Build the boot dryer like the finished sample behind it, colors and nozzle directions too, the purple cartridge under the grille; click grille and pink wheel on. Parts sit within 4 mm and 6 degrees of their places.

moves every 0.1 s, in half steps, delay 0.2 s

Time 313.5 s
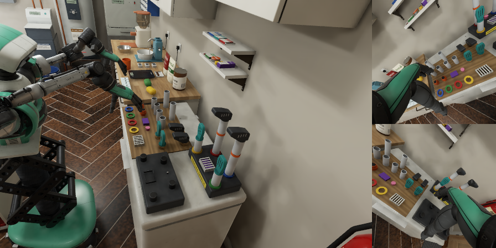C537 R448629440501600500591499541096t515488623i521606624m504606625r487607622l472604602e384584355 L416626517500600500409500460096t515512623i521394624m504394625r487393622l472396602e344620563

L504494501e509510491
R502502500 L502502500
R500502500
L500496500
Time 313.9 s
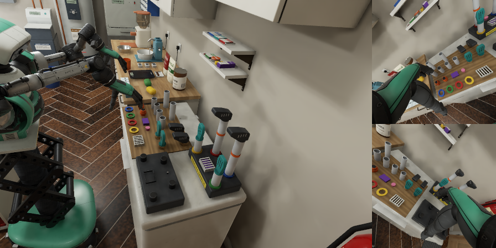C537 R448625440500600500591500541096t515488623i521606624m504606625r487607622l472604602e384576355 L416623517499600500409499459096t515512623i521394624m504394625r487393622l472396602e345620561

hold
B501499498
B506493490
B513483478
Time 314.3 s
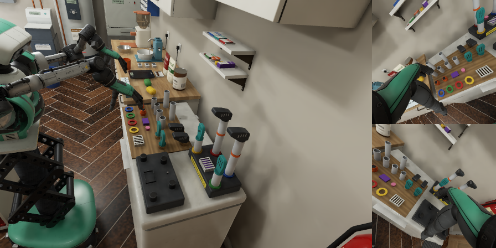C537 R449626440500600500591500541096t515488623i521606624m504606625r487607622l472604602e384577355 L416623517499600500409499460096t515512623i521394624m504394625r487393622l472396602e346620561

B520472464
B526463452
B531455443
B535450437
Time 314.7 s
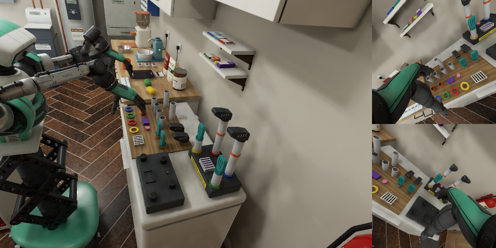C537 R455625427501600499594500534096t515488623i521606624m504606625r487607622l472604602e385577348 L429623506500600499406500466096t515512623i521394624m504394625r487393622l472396602e358620555

B536448433
B535449433
B534451436
B531455442
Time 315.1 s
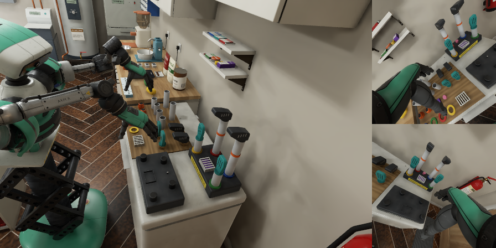C537 R471626387500600500599500516096t515488623i521606624m504606625r487607622l472604602e387577325 L460623470499600500401499484096t515512623i521394624m504394625r487393622l472396602e397620534

B527462450
B521471462
B514481475
B506491488
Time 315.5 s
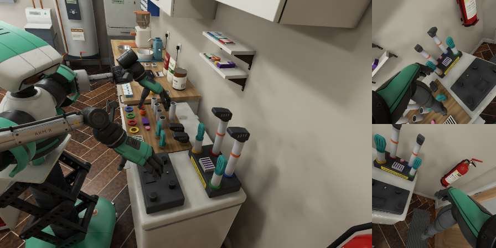C537 R478626351500600500600500500096t515488623i521606624m504606625r487607622l472604602e385577303 L480623435499600501400499500096t515512623i521394624m504394625r487393622l472396602e429620507

hold
hold
hold
hold
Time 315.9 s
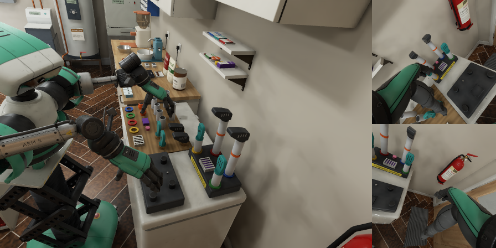C537 R478626345500600500600500497096t515488623i521606624m504606625r487607622l472604602e383577296 L482623428499600500400499503096t515512623i521394624m504394625r487393622l472396602e437620498

hold
hold
hold
hold
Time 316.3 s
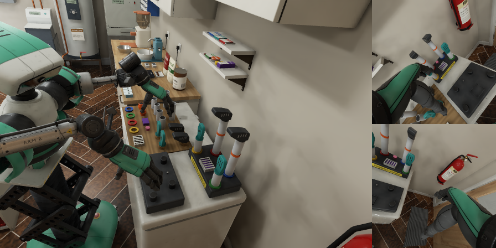C537 R478626345500600500600500497096t515488623i521606624m504606625r487607622l472604602e383577297 L482623429499600500400499503096t515512623i521394624m504394625r487393622l472396602e437620499

hold
hold
hold
Li501500500r500507501l500501501
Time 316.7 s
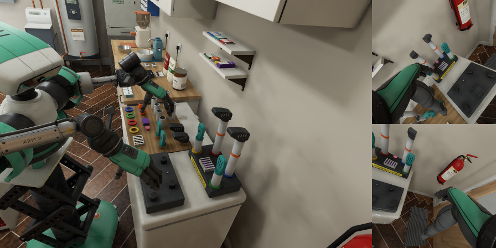C537 R478625346500600500600500497096t515488623i521606624m504606625r487607622l472604602e383577297 L482623429499600500400499503096t515512623i521394624m504394625r487393622l472396602e437620498

Li502500500m501500500r500533498l502518507
Li502500500m502500500r502561474l505549500
Lr502554453l507562474
Lr504530452l505543454
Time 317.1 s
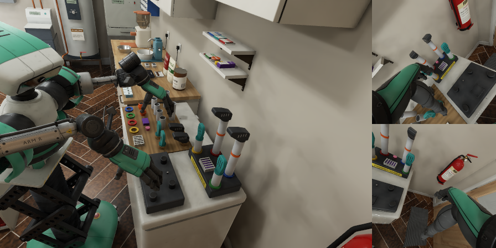C537 R478626345500600500600500497096t515488623i521606624m504606625r487607622l472604602e383577297 L482623429499600500400499503096t515512623i522395624m505394625r487416622l473407607e437620498

Lr502505472
Lr500501489l501500480
Lr500500495
Ll501500496
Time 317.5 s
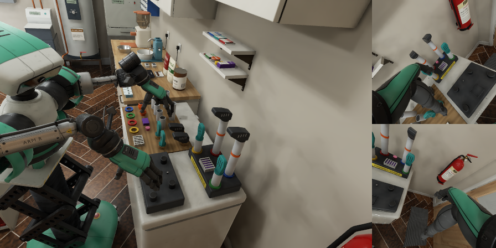C537 R478625345500600500600500497096t515488623i521606624m504606625r487607622l472604602e383577297 L482623429499600500400499503096t515512623i523394624m506394625r490459570l478461565e437620498

Re492482513
Re487470522 Ll500500499
R498504498504496497500e483486508 L497510508t500495501i501508501m500505500e492500513
R497516494513488494500e482528474 L494532525500496500500t500490501i501514501m500511500e475498540
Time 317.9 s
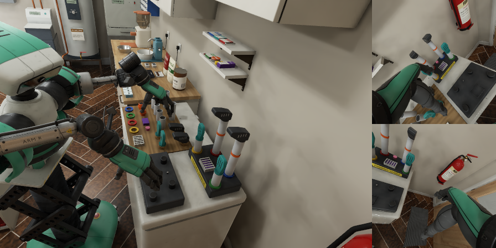C537 R478626345500600500600500497096t515488623i521606624m504606625r487607622l472604602e383576298 L482623429499600500400499503096t515512623i523394624m506394625r490460566l479461560e437620498

R496530484525480492500e479574440 L487556550500494500500t500488501i500514501m500512500e454498571
R494542471535472489500e474620419 L479572578500492500500t500487500i500512500m500512500e432514591
R492554461539468488500e472660417 L473580597500490500500t500488500i500510500m500512500e417528595
R494560456541466488500 L473578605500488500500t500494500i500504500m500510500e406528588
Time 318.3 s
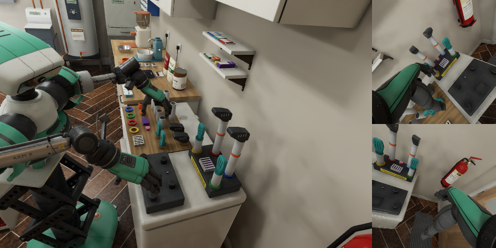C537 R478630344503599512600496507096t515488623i521606624m504606625r487607622l472604602e379580294 L480631436500600500400500500079t515501624i524409626m506405625r490460566l479461560e433620506

R500564456543464490500 L473576607500488500500t500494500i500503500m500505500
R506568459545464491500e500672488 L473574609500488502500t500496500m500501500
R514572460548464495500e517640508 L473574609500490502500t500484499i499508499m500505499r500500498l500500498
R524568468546464495500e544634526 L473570607500490500500t500499500i500501500m500501500r500500499l501500500
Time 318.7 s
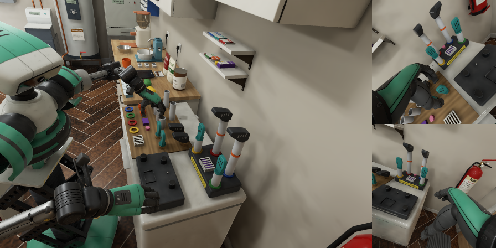C537 R477642336504591542594483528096t515488623i521606624m504606625r487607622l472604602e375616280 L475647457500600500400500492060t515491624i524416626m506416625r490460566l479461560e413625525

R531566479544464498500e571630542 L472570603500488500500l500500501
R539568492542464500500 L473572605502488500500r500500501l500500501
R546566499543464502500 L473574609500488500500
R545556506541466504500 L474576613500488500500i500499500
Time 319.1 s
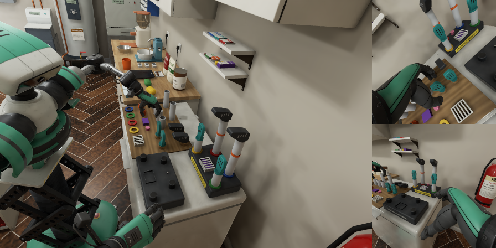C537 R481656331491572569585469543096t515488623i521606624m504606625r487607622l472604602e383645285 L469662479500600500401500484055t515488624i524418626m506417625r490460565l479461560e387623535

R539546506537470507500 L473578611500488500500
R527536504527478506500 L471578609500488500500
R517528504517486504500 L471578607500488500500
R506520501506492501500 L472580603502488500500
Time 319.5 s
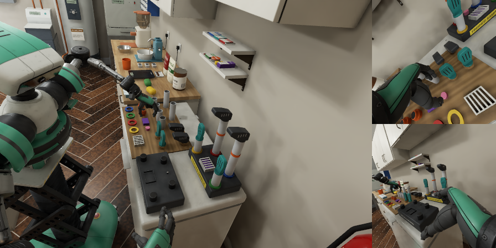C537 R489666333471549582575458551096t515488623i521606624m504606625r487607622l472604602e404658299 L463678501500600500403500476057t515489624i524417626m506417625r490460566l479461560e367614536

R502512500 L477580590502490500500
R500506498500500500500 L483570565500494500500
R500504498 L490556542500496500500
L495536519
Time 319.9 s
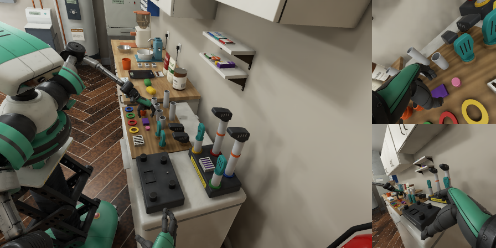C537 R490669334466545583572456553096t515488623i521606624m504606625r487607622l472604602e412658305 L458695521499600500405499469057t515489624i524417626m506417625r490460566l479461560e360610535

L499518504
hold
L500502500
hold
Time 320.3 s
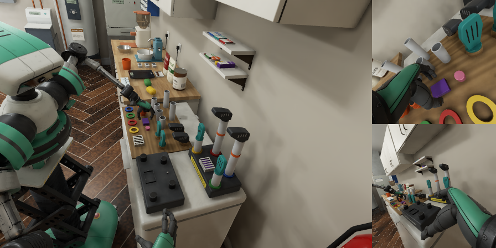C537 R490670334467545583573456553096t515488623i521606624m504606625r487607622l472604602e412658305 L457701525499600500405499468057t515489624i524417626m506417625r490460566l479461560e361611535

L500500500
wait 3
L500502500t500499500m500501500
L498514500t500493500i500506500m500506500
L498526502t500488500i500511500m500512500
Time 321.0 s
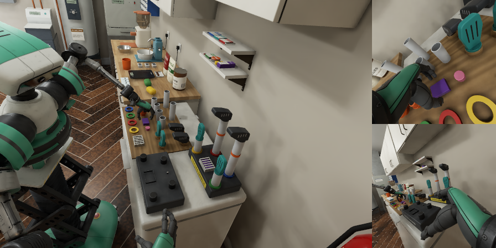C537 R490670334467545583573456553096t515488623i521606624m504606625r487607622l472604602e412658305 L457701525499600500405500468057t515489624i524417626m506417625r490460566l479461560e362611535

L498526502t500488500i500512500m500512500
L500520500t500495499i500503499m500503499
Lt501481495i499509498m500508497r500500498l500500498
L498508500t504463487i498517495m500516494r500500497l501500497
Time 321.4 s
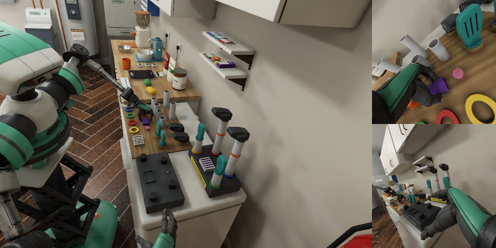C537 R490670334467545583573456553096t515488623i521606624m504606625r487607622l472604602e412658305 L457706525500600500405500468037t515479625i524428626m506428625r490460566l479461560e363612536

Lt505455480i498523493m500522491
Lr500500497l501499497
L500502500t505456480i497524493m499523491r500500497
Lt505458482i497523493m498522492l500500498
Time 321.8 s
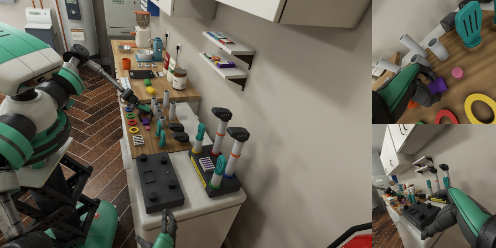C537 R490670334467545583573456553096t515488623i521606624m504606625r487607622l472604602e412658305 L456707525500600500405500468034t515476624i524428625m507428624r490460563l479461557e364613536

L500500500t504464486i497520495m498520494r500500497l500500498
L500494500t504469489i498516496m499516495l500500498
L500484498t503474492i498513497m500513496r500499497l500499498
L504456483t502479495i499511498m500511497l500499498
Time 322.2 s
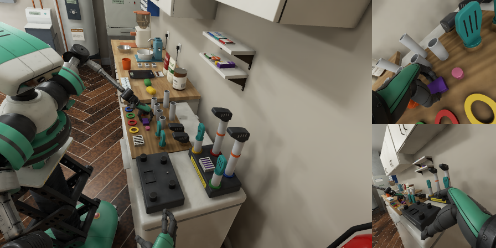C537 R490670334467545583573456553096t515488623i521606624m504606625r487607622l472604602e412658305 L456707525499600500405500468034t515477624i524428625m506428625r490460560l479460554e364613536

L506434461t501482495i499510498m500509497r500499498
L513426423t501483496i499509498l500499499
L519432394t501483496i499508498r499499499l500499499
L522446374t502477494i499512498m499511497
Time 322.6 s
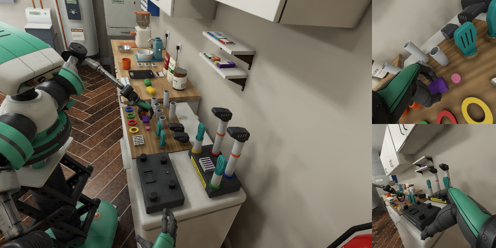C537 R490670334467545583573456553096t515488623i521606624m504606625r487607622l472604602e412658305 L457697520500600500405500468035t515478624i524428625m507428625r490459557l478459552e362611535

L523458367t503471491i499514497m499514496r500498499
L525468365t503468489i498516496m499515495
L525474365t503469490i498515496
L525480363t503471490m500514495
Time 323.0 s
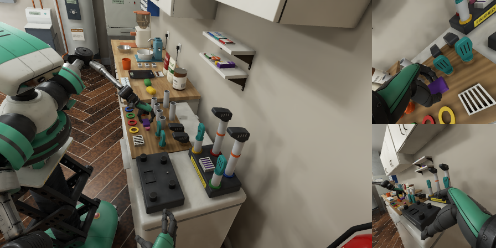C537 R490670334467545583573456553096t515488623i521606624m504606625r487607622l472604602e412658305 L462686494500600500405500468034t516478624i524428625m506428625r490458556l478458551e370616537

L525484361t502472491i499514496m500513495e640568460
L525488361t502474492i499513497m500513496r499500500
L525490361t502475493i499512497m499512496
R500500500 L522496359500500500500t502476493
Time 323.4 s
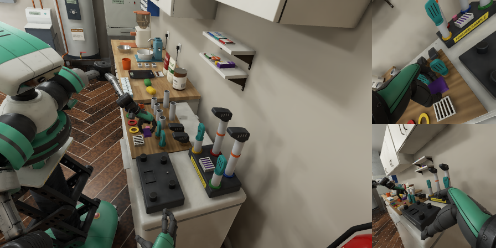C537 R490670334467545583573456553096t515488623i521606624m504606625r487607622l472604602e412658305 L467682466500600500405500468034t515477624i524428625m506428625r490457556l478458551e395631533

L524498359t502477494i499511498m499511497
L524502359t502478494e602534380
L522506359e587522374
L521514364t502479494m500510496e569518375
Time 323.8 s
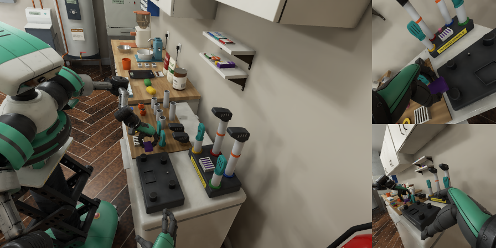C537 R490670334467545583573456553096t515488623i521606624m504606625r487607622l472604602e412658305 L473682437499600501405500468035t516478624i524428625m506428625r490457556l478458551e422642514

L520520372i499511497e551518379
L516528401e531516407
L511532434498500498500t501476493i498512497m500512496e514514439
L506528469t502472492i498514497m500513496
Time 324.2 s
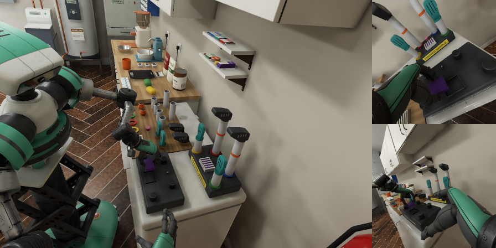C537 R490670334467545583573456553096t515488623i521606624m504606625r487607622l472604602e412658305 L477685410499600501405500468035t516478624i524428625m506428625r490457556l478458551e437646489

L501516492t502470490i498515496m499514495
L500508502
hold
hold
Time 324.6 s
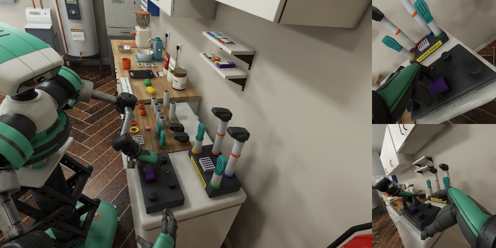C537 R490670334467545583573456553096t515488623i521606624m504606625r487607622l472604602e412658305 L479690405500600501405500467034t515477624i523428625m506428625r490457556l478458551e439648480

L498500500
Lt502472491i499514497
hold
Lt502473492m500513496
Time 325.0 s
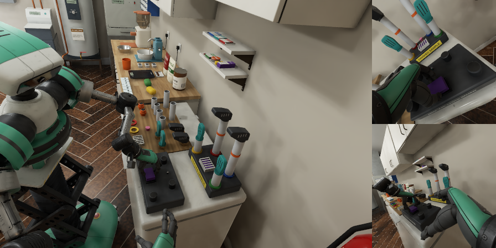C537 R490670334467545583573456553096t515488623i521606624m504606625r487607622l472604602e412658305 L478690405500600500405500468034t515477624i523428625m505428625r490457556l478458551e439648481

L502502500502502500500
L502506500502504500500t502475492i499513497m500512496
L500510500
L500512500t502476493i499512497
L500512500
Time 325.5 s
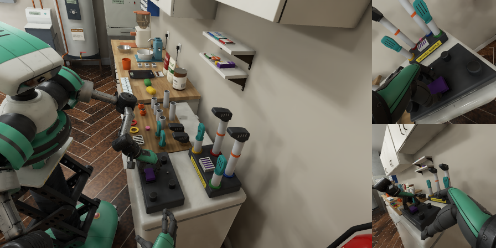C537 R490670334467545583573456553096t515488623i521606624m504606625r487607622l472604602e412658305 L479691405500600501405500469034t515477624i524428625m506428625r490457556l478458551e439648481

L500512500t502475493i499513497
L498514500
L498514500
hold
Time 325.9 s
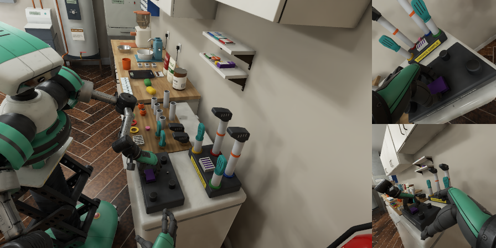C537 R490670334467545583573456553096t515488623i521606624m504606625r487607622l472604602e412658305 L479693405500600501405501469034t515477624i524428625m506428625r490457556l478458551e439649481

L500510500t502474492m500513496
L500500500t502472492i498514497
hold
hold
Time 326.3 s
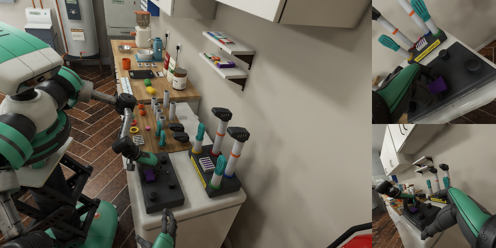C537 R490670334467545583573456553096t515488623i521606624m504606625r487607622l472604602e412658305 L479694404501600501405501469034t515477624i524428625m506428625r490457556l478458551e438650481

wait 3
Lt501484496i499508498m500508498
L500500500t500499500i500501500m500501500
L500498500t500501500i500499500m500499500
L500496500t500501500i500498500m500498500
L498484500t500501500i500498500m500498500
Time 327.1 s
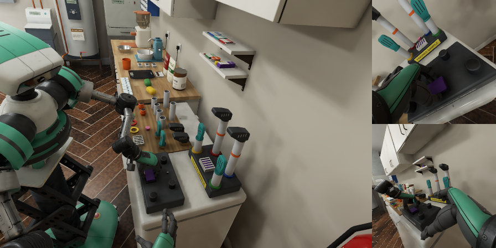C537 R490670334467545583573456553096t515488623i521606624m504606625r487607622l472604602e412658305 L479693405500600501405501469037t515479624i524427625m506427625r490457556l478458551e438650481

L498468500500502500500t500502500i500498500m500498500
L499440504500514500500t500508500i500493500m500493500r500501502l500501501
L497418510500526500500t500513500i500488500m500488500r500502506l501502505
L492398525500538500500t500516500i500484500m500484500r500501505l500501504e499452553
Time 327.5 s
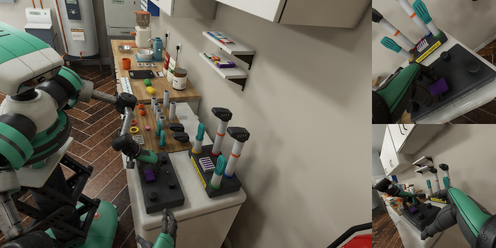C537 R490670334467545583573456553096t515488623i521606624m504606625r487607622l472604602e412658305 L479689404500600501404500471041t515481624i524425625m506425625r490457556l478458551e439649481

L484392545500546500500t500517500i500483500m500482500l500501503e489448576
L474408572500552500500t500515500i500486500m500485500r500500502l501502503e465456606
L465438596500556502500m500492500r500500502l501501503
L462474613500558502500r500500502
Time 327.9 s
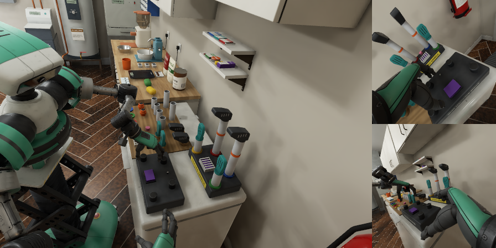C537 R490670334467545583573456553096t515488623i521606624m504606625r487607622l472604602e412658305 L477669411501600501400501499081t515500625i524405626m506405626r490459561l478460555e438640491

L459506621500558502500r500500502l501500502
L459530621500560502500r500500502l500500502
L458544615500560502500
L461556611500560502500r500501501
